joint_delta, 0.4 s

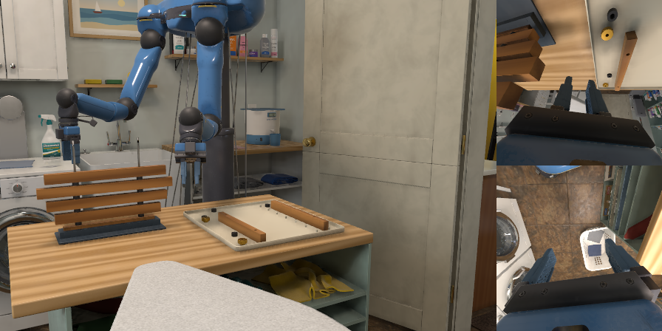R joints -22 28 77 0 -106 26, 561 -19 1002, 0 0 -100, 7 100 0, 94. L joints 42 1 104 -6 -72 11, 421 554 978, 33 44 -83, -80 60 -1, 28. Torso joints 815. Base. Camera 1192 1666 1245, -66 -73 -16, -74 67 0

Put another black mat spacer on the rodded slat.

R500500499500501500500 L469389485345653730500 B500500500
